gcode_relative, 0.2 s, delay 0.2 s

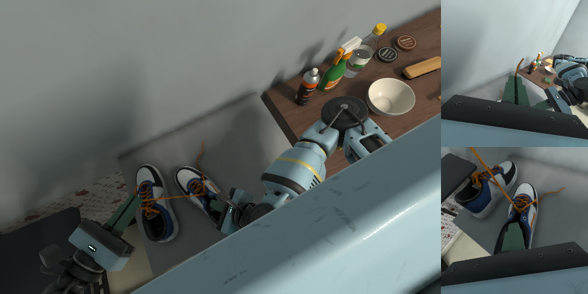R 396 6 115, 59 37 -71, 53 -85 0, 0. L 481 131 301, 42 -89 -17, -90 -43 2, 3. Base. Camera 307 -37 744, 33 -11 -94, -59 -80 -11

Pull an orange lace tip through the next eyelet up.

T2 G91 G1 X1.2 Y1.6 Z3.3 A0.0 B0.0 C0.0 S6.0
